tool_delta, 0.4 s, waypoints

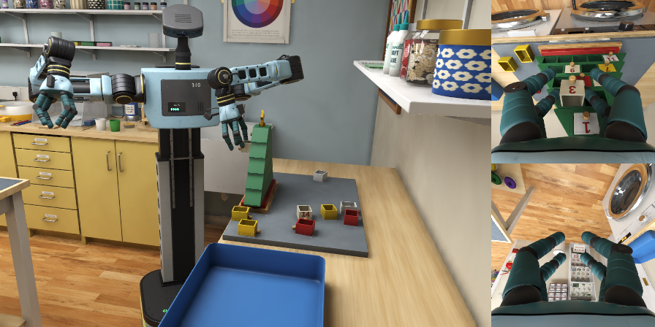R -548 237 1121, 1 91 -42, 100 0 2, 22, tips 18 -19 131, 19 20 131, -19 19 131, -19 -19 131. L -15 325 1281, 30 95 -8, 25 0 97, 48, tips 19 32 131, 19 -32 131, -19 -27 133, -19 25 133. Base. Camera 1417, 1 30 95, 100 -2 0

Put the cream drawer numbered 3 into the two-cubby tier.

R500500500500500500501r500500500 L484498501499508494501t500500501i500500500m500513497r500488497 B500500500
